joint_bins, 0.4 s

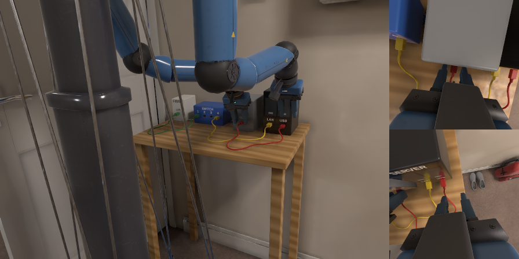R joints 13 -9 108 5 -76 -13, 464 -281 111, 41 0 -91, 1 -100 0, 33. L joints -43 16 68 -18 -67 48, 501 -89 55, 41 0 -91, 0 -100 0, 33. Torso joints 801. Base. Camera -493 -494 369, 80 51 -31, 52 -85 -6

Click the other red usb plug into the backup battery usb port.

124 115 154 126 116 133 88 126 122 147 129 115 126 88 128 128 128 128
